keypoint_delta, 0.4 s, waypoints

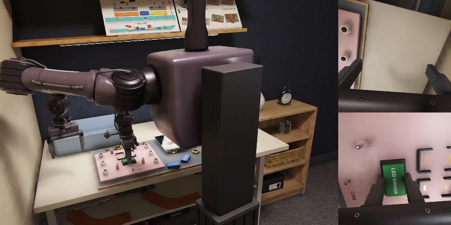R -223 637 1124, 0 100 0, -36 0 93, 33. L -451 516 994, 0 100 1, -88 0 -48, 110. Base. Camera 1459, -1 34 94, 100 4 0

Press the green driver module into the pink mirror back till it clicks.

R500512500488499530511500469 L499501501500500500500500500 B500500500
